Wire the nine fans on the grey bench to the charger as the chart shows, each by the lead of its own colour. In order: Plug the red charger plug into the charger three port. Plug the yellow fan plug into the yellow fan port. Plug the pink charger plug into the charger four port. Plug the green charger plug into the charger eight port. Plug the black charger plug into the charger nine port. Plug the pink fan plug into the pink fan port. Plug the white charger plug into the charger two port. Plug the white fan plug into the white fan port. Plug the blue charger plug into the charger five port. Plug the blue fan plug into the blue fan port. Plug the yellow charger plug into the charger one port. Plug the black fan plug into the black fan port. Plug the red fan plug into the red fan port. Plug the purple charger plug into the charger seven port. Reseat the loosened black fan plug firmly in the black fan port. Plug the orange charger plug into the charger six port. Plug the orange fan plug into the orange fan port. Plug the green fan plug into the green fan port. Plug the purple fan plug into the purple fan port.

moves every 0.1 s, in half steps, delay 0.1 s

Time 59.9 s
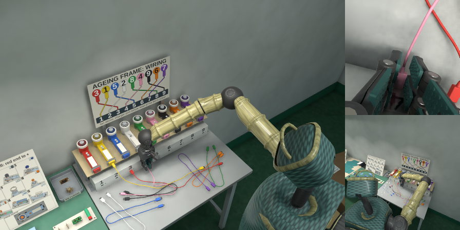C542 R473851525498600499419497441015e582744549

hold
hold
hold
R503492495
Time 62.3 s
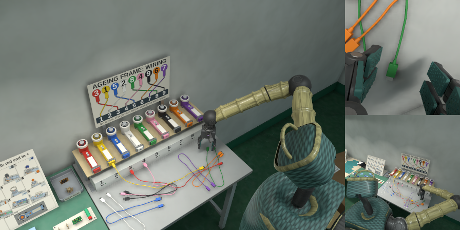C542 R563850564499600500401499515066e670736565

R504508501
hold
hold
R499516498500502500463
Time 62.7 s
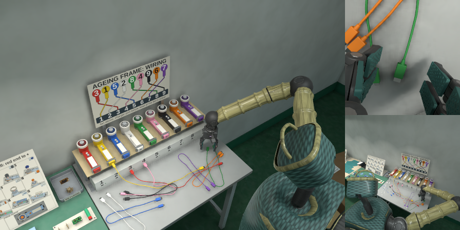C542 R564852564500600500401500515066e670736565

R499534496
R498536499
R498526499502500499500e487514504
R499512498e499512502
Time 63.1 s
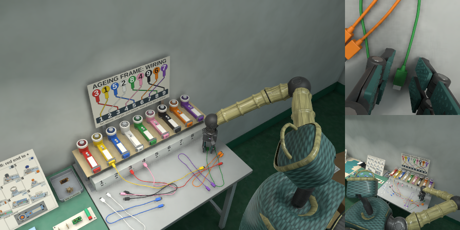C542 R564858564500600500401500516029e667738566

R501502498500500500500e498504501
Re502496499
R498498501500500500471
hold
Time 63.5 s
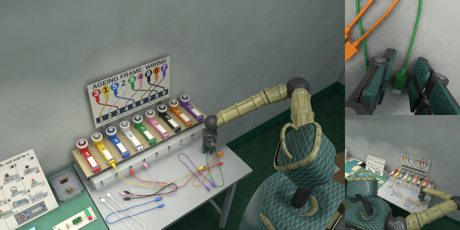C542 R564859564500600500401500516029e667739566

hold
hold
hold
hold
hold
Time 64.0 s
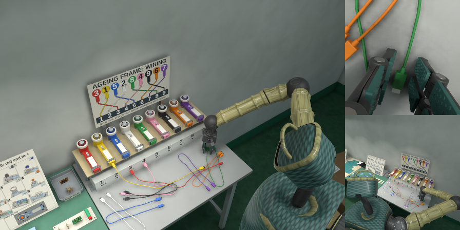C542 R564859564500600500401500516021e667739566

hold
hold
hold
R499486498
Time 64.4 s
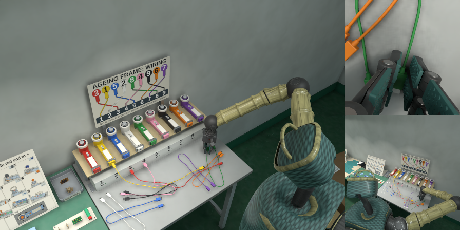C542 R564859564500600500401500516015e667739566

R499470498500498500500
R496462499500482500500
R492462500500464500500
R482470501502446499500
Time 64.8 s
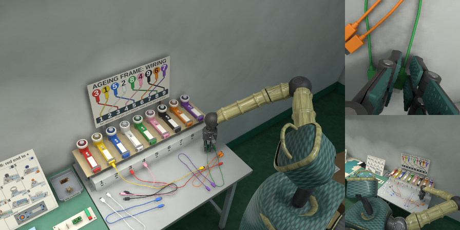C542 R563852564500600500400500502015e669737565

R474480503502434499500
R469490507501430498500e472498504
R468498511502434499500e474508505
R464506520501452502500e468506505
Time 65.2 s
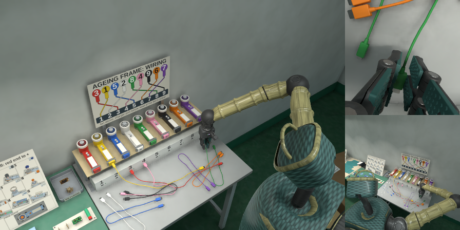C542 R557849565500600501409501458015e665735566

R463510531500472500500e462504504
R469508529500488500500
R479506520
R493502510
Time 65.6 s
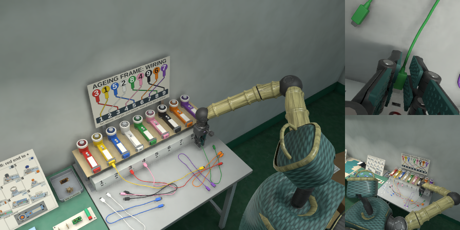C542 R550851571500600501419500441015e657737566

hold
R500500500
hold
hold
R494498500
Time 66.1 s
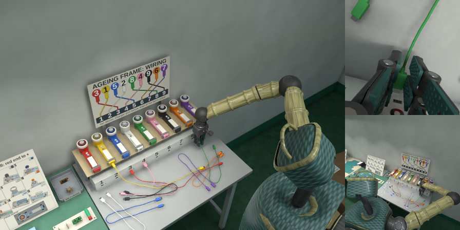C542 R550852572499600501419500441015e656737567

R486498502
R485500504500498500500
R487500504
R491500505
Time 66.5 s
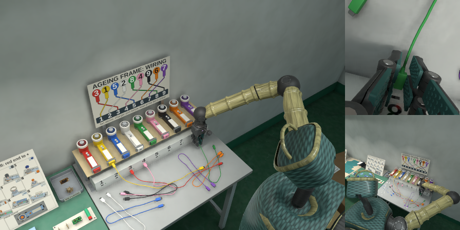C542 R548851573499600501419500441015e654737567

R493500506
R495500505
R495498505
R493498506
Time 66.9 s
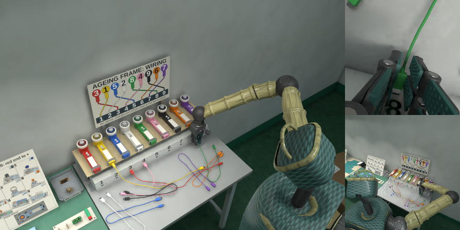C542 R546852574499600501419500441015e652737567

R492498508
R493498506
hold
hold
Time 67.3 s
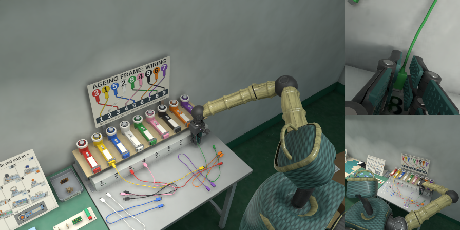C542 R545852575500600500419500441015e651738567

R493500510
R487500514
R487500514502500501500
R489500513
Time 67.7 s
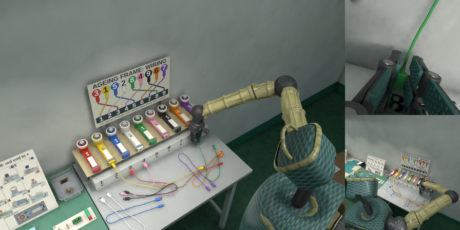C542 R545852576500600500419500441015e650738567

R491502513508500506500
R491502511510500507500
R493502510
R495500505503500503500
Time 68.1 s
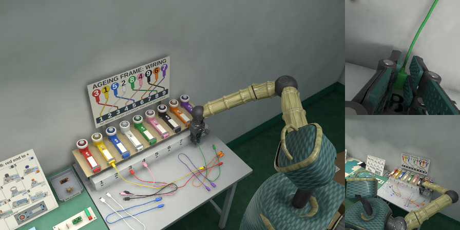C542 R545852576498600503419500441015e651737567

R497500503501500502500
R500498500500500500500
hold
R499500498500500500500
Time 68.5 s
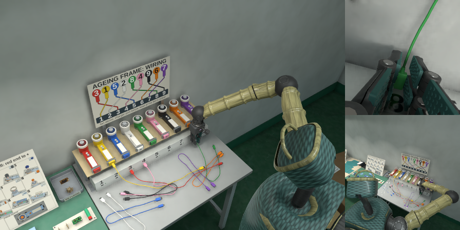C542 R545852576498600502419500441015e651737567

hold
hold
R499500498500500500514
hold
hold
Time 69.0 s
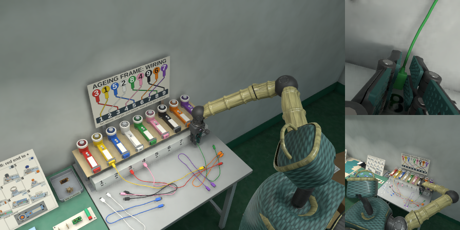C542 R545852576498600503419500441021e652737567

hold
R501490496
R506476490
R500470479
